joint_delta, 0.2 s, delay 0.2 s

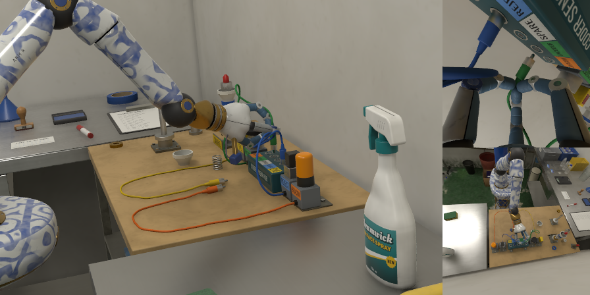R joints -28 44 -19 104 163 37 112, 731 183 107, 87 31 -37, -35 94 -4, 2, tips 0 -10 133, 5 7 132, -7 5 132. Torso joints 565. Base. Camera 353 -1364 535, 16 95 -28, 98 -19 -9

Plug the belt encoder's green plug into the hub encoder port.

R418542396501506536560498t500505497i498494497m503497497 B500500500
